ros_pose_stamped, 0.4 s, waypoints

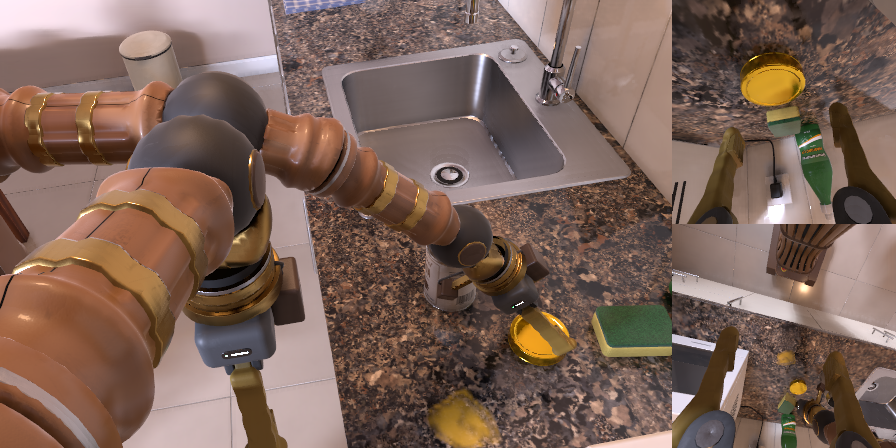R 364 -34 303, 0 0 -100, 0 100 0, 100. L 721 133 73, 63 -4 -78, 7 100 0, 100. Camera 418 -280 710, 6 70 -71, 99 -15 -7
right_pose: {position: {x: 0.3639, y: -0.0338, z: 0.3029}, orientation: {x: 0.000, y: -1.000, z: 0.002, w: 0.001}}
right_gripper: {position: 0.1000}
left_pose: {position: {x: 0.7208, y: 0.1330, z: 0.0727}, orientation: {x: 0.032, y: 0.943, z: -0.010, w: 0.332}}
left_gripper: {position: 0.1000}

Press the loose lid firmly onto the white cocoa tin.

right_pose: {position: {x: 0.3636, y: -0.0339, z: 0.3027}, orientation: {x: 0.000, y: -1.000, z: 0.002, w: 0.000}}
left_pose: {position: {x: 0.7207, y: 0.1321, z: 0.0558}, orientation: {x: 0.030, y: 0.944, z: -0.012, w: 0.328}}
